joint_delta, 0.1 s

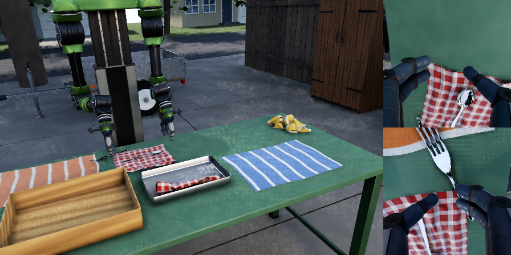R joints -14 -9 116 -13 -69 -161, 460 -148 45, 0 0 -100, -100 8 0, 24, tips 0 -21 145, 12 20 147, -12 20 147. L joints -13 -3 115 -11 -77 -163, 476 150 67, -7 0 -100, 99 9 -7, 46, tips 0 32 146, 12 -31 147, -12 -32 147. Torso joints 638. Base. Camera 1791 -231 673, -86 33 -39, 38 92 -5

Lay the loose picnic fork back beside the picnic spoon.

R513486502521518469502t500500500i500501500m500501500 L500500500500500500499t500500500i500500500m500500500 B500500500
